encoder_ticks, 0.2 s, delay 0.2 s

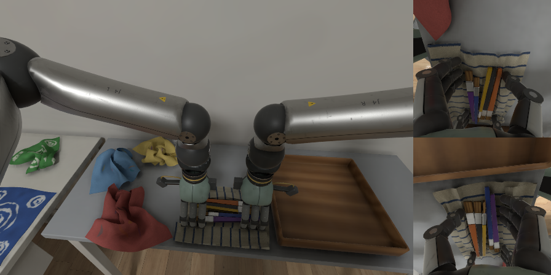R joints 107 25 -112 115 -71 10 0, 446 -91 19, -3 0 -100, -100 2 3, 66, tips 0 -43 145, 23 41 147, 0 41 147, -23 41 147. L joints 109 19 -113 114 -68 11 2, 441 64 18, -2 1 -100, 100 -1 -2, 74, tips 0 47 144, 23 -45 147, 0 -45 147, -23 -45 147. Torso joints 616. Base. Camera 139 7 551, 75 7 -65, 9 -100 0
3269,2327,778,3354,1243,2160,2046,66,0,-43,145,23,41,147,0,41,147,-23,41,147,3286,2270,761,3344,1273,2170,2069,74,0,47,144,23,-45,147,0,-45,147,-23,-45,147,616,0,0,2048

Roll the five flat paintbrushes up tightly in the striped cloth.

3265,2339,788,3414,1239,2148,2093,64,0,-41,144,23,41,147,0,41,147,-23,41,147,3282,2274,774,3399,1268,2156,2119,73,0,45,145,23,-45,147,0,-46,147,-23,-45,147,616,0,0,2048
